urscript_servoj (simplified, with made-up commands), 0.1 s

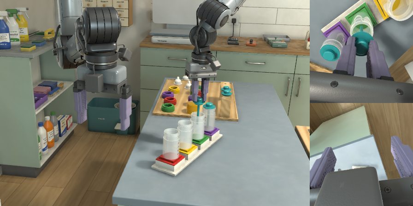R joints 1 1 30 114 0 -116 40, 369 -436 282, 0 0 -100, -94 -35 0, 94. L joints 74 18 -118 109 -63 -24 -40, 305 70 188, 0 0 -100, -63 -78 0, 22. Torso joints 718. Base. Camera 931 -964 605, -58 74 -35, 78 63 2
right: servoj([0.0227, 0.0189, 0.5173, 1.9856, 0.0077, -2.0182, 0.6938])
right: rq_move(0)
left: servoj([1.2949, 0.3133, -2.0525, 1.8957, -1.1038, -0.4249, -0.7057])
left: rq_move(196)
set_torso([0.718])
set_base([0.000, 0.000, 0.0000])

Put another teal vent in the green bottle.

left: servoj([1.2405, 0.2997, -2.0802, 1.8161, -1.0440, -0.4484, -0.7736])
left: rq_move(212)
